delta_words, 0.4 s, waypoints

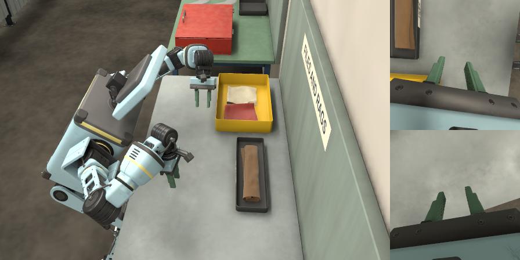R -102 1069 956, 11 99 -9, -24 -6 -97, 41. L 9 1051 1391, -3 91 -42, -97 7 22, 41. Base. Camera 1276, -2 65 76, 100 3 0

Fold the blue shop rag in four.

R right 0 L right 0 B479429503
